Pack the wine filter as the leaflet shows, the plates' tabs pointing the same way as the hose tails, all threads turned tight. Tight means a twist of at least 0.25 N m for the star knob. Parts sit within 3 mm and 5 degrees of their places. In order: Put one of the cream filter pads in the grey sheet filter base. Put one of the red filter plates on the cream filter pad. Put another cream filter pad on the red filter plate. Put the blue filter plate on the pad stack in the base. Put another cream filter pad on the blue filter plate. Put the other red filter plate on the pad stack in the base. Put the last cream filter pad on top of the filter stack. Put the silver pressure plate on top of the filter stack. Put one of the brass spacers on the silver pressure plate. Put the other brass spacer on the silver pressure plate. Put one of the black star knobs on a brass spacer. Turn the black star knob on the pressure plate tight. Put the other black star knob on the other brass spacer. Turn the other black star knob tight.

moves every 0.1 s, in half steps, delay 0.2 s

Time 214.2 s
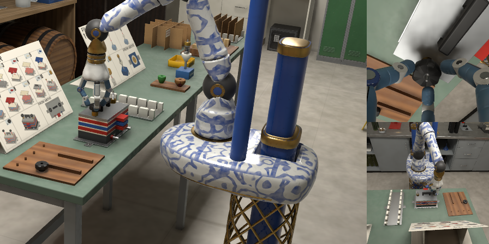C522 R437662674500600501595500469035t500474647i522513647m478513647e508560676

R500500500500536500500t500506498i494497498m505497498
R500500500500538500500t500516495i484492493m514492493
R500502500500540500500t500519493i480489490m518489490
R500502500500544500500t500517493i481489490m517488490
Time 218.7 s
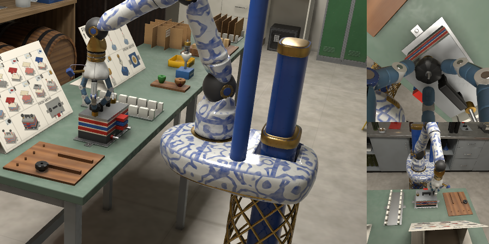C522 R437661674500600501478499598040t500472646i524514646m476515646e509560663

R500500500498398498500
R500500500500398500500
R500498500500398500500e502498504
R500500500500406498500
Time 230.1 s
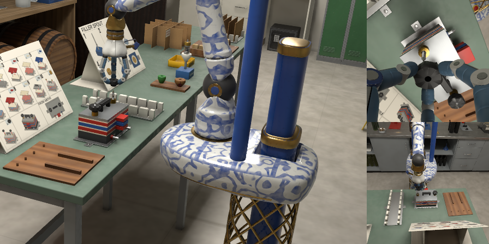C522 R449651706500600498518498402031t500477646i520512646m479512645e519557680

hold
hold
R498506500500498500500
R496512502
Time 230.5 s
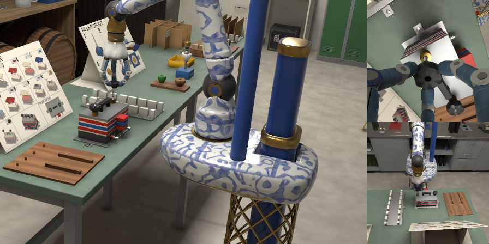C522 R449652707501600499520499402031t500477646i521511646m479512645e518557680

R496514502
R498514502
R498518502
R498520500
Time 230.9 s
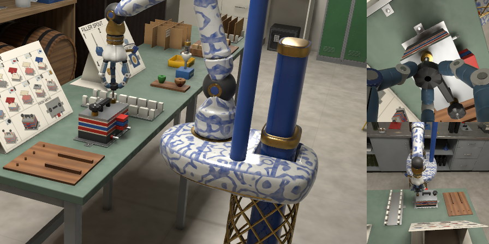C522 R449655707501600499521499402031t500477646i521511646m479512645e516557681

R500522500
R502524500
R502522500
R500516500
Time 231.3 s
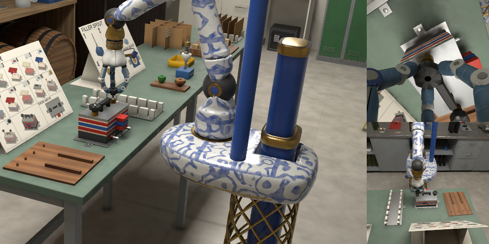C522 R449660707501600499521499402031t500477646i521511646m479512645e514558682

R500508500
hold
Rt500513495i484490492m515491493
Rt500514494i482489491m517490492
R500502500500508500500t500518492i477486487m522487488
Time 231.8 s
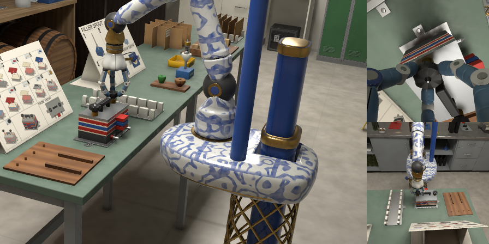C522 R448662707501600499521499402031t500477646i520511646m479512645e513558682

R500502500500546500500t500520491i476485486m523486487
R502502500500586500500i475485485m523485486
R502502500502602498500e492502486
R500502500502606498500
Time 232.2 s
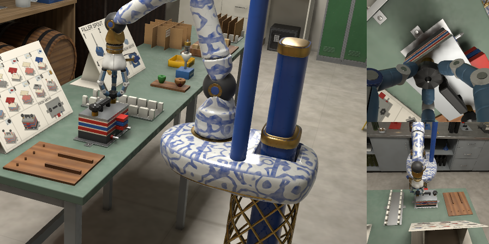C522 R448662707500600499487499401030t500477646i521511646m480512645e513558682

R500502500500606500500
R502502500500606500500
R500502500500606498500
R500502500500608498500
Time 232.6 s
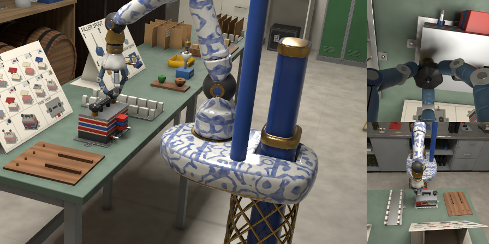C522 R448662707500600499420500441030t500477646i521511646m480512645e512558679

R502502502502608500500
R502502502502606500500t500520490i474487485
R500502502502606500500
R500502502500606498500
